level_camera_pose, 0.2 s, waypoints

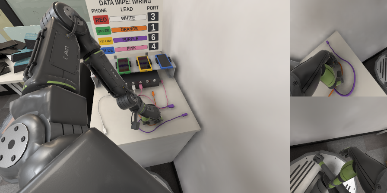R 191 1021 -190, -39 81 44, 71 57 -42, 96, tips 15 -12 123, 21 106 124, 4 106 125, -13 107 122, -28 104 102. L 35 556 283, -1 100 -2, -99 -1 -17, 9, tips 16 -29 107, 18 -64 107, 6 -44 74, -10 -40 66, -21 -39 60. Base. Head 37 50. Camera 1433, 0 77 64, 100 0 0
R548755202461581544571557458096t500500500i500500500m500500500r500500500l500500500 L509639321499600498401499483009t500500500i500500500m500500500r500500500l500500500 B500500500 E500500

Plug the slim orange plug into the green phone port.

R548755202461581544571557459096 L509638319499600499401499484010t502500500i499499501l501500500
